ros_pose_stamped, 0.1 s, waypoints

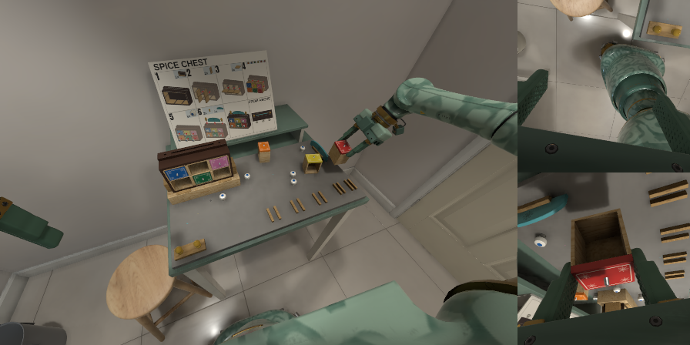R 525 -446 953, 17 47 -87, -99 8 -15, 55. L 307 275 1125, 0 0 -100, 0 -100 0, 110. Base. Head -16 48. Camera 152 -21 1346, 64 -18 -74, -27 -96 0
right_pose: {position: {x: 0.5246, y: -0.4461, z: 0.9530}, orientation: {x: -0.667, y: 0.698, z: 0.114, w: 0.232}}
right_gripper: {position: 0.0550}
left_pose: {position: {x: 0.3070, y: 0.2745, z: 1.1254}, orientation: {x: 1.000, y: 0.002, z: 0.000, w: 0.001}}
left_gripper: {position: 0.1100}
base: {forward: 0.0000, left: 0.0000, turn_left: 0.000}
head: {pan: -0.274, tilt: 0.840}

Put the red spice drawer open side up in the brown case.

right_pose: {position: {x: 0.5102, y: -0.4027, z: 0.9660}, orientation: {x: -0.756, y: 0.596, z: 0.009, w: 0.271}}
right_gripper: {position: 0.0450}
left_pose: {position: {x: 0.3076, y: 0.2747, z: 1.1249}, orientation: {x: 1.000, y: 0.002, z: 0.000, w: 0.001}}
base: {forward: -0.0002, left: -0.0003, turn_left: 0.000}
head: {pan: -0.271, tilt: 0.840}
